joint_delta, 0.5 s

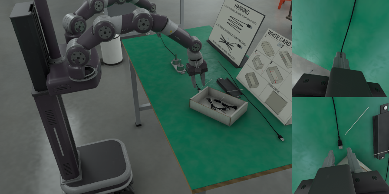R joints 5 54 20 56 0 43 -89, 615 -234 52, 14 -1 -99, 98 -10 14, 36. L joints 26 62 13 50 0 37 -110, 612 460 52, 27 14 -95, -95 -8 -29, 2. Torso joints 687. Base. Camera 100 -1382 838, 17 81 -56, 97 -25 -7

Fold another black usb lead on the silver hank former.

R497528477468504541494504 L500500500500500500500498 B500500500
